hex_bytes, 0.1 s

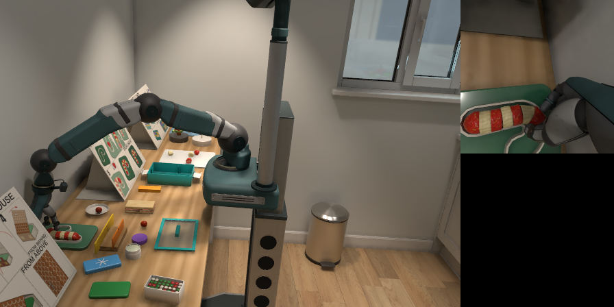R -529 725 1123, 37 86 35, -67 51 -55, 2, tips 17 44 123, 16 78 108, 6 44 74. Base. Camera 1621, 2 36 93, 100 -6 0

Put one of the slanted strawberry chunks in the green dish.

800800800800800800E8581679481D7FD812804800800800800800800
